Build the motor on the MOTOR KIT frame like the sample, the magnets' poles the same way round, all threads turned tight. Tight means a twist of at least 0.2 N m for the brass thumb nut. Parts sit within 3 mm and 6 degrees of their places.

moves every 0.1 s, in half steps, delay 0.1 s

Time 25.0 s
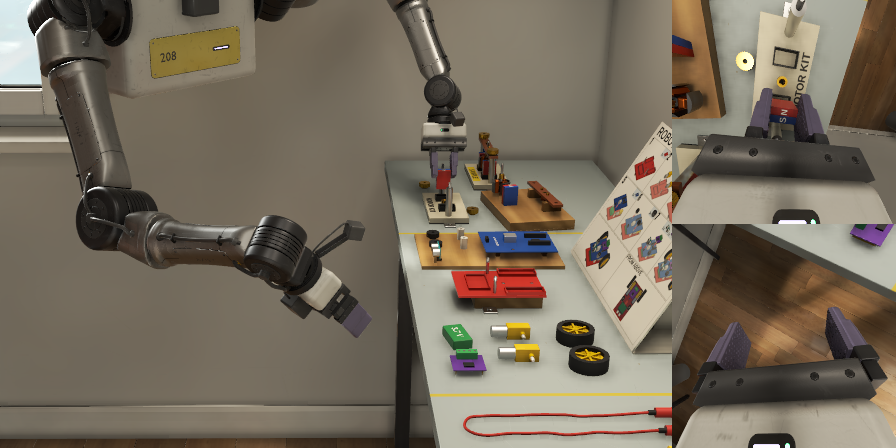C521 R501666597550574545562505422094e412639624 L555668775501588453400500497030e523562834

L504526499
L502528502
L500524502
L500518500
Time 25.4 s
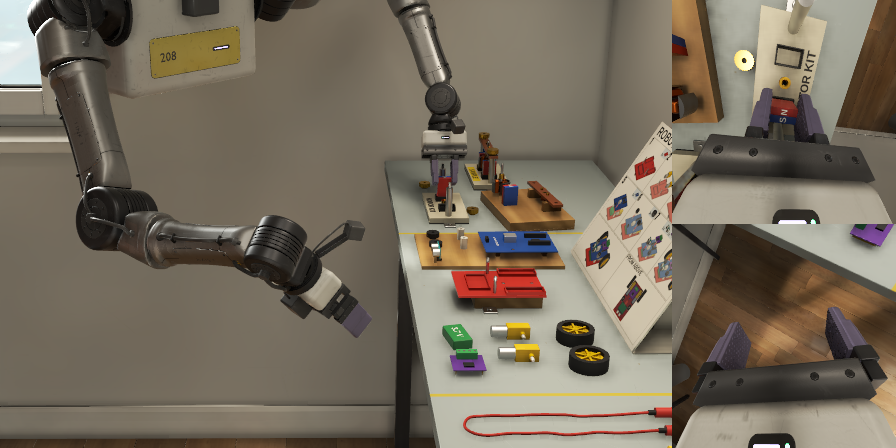C521 R501666597550574544562505422094e412639624 L556672775502588453400500497030e525565833

hold
hold
hold
L500502498500500500510
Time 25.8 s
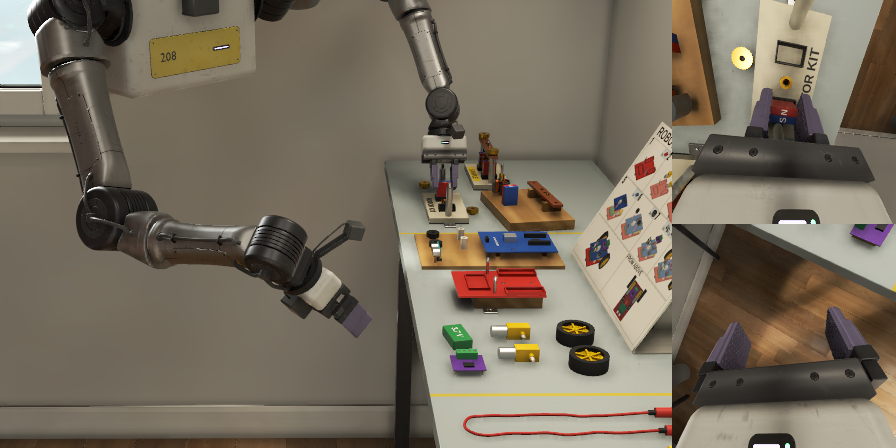C521 R501666597550574544562505422094e412639624 L556675775502588453400500497030e526566832

hold
hold
hold
hold
hold
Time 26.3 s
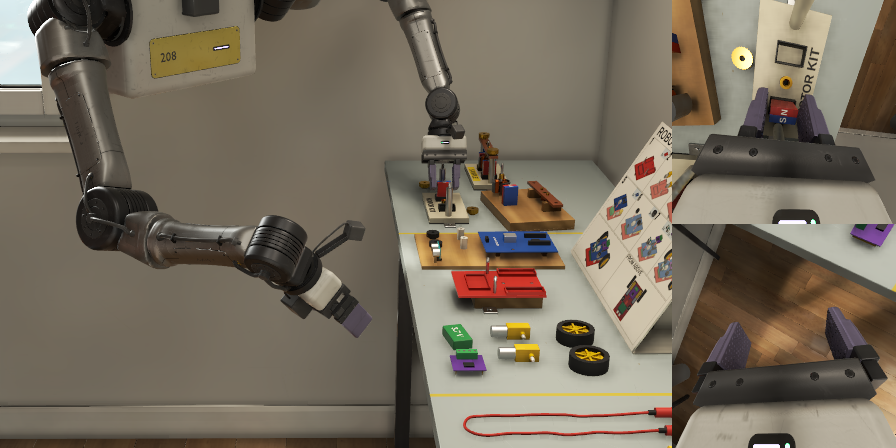C521 R501666597550574545562505422094e412639624 L556675775502588453400501497040e526566832

hold
hold
L500490500
L500476502
L499456506
